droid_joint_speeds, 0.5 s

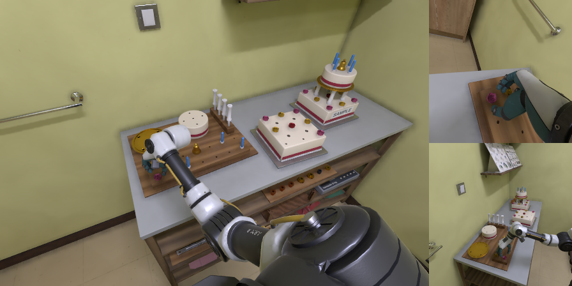R joints 28 5 81 22 -77 -28, 577 -219 84, 0 0 -100, 88 47 0, 39, tips 15 20 124, 24 74 125, 7 74 125, -10 40 66, -22 39 59. Torso joints 451. Base. Head -41 44. Camera 55 -57 717, 54 -47 -70, -66 -76 0

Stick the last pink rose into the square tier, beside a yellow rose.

[0.01, 0.00, -0.01, 0.01, 0.00, -0.02, 0.59, 0.000, 0.000, 0.000, 0.000, 0.000, 0.000, 0.000, 0.000, 0.000, 0.000, 0.000, 0.000, 0.000, 0.000, 0.000, 0.000, 0.000, 0.000, 0.000, 0.00, 0.00]
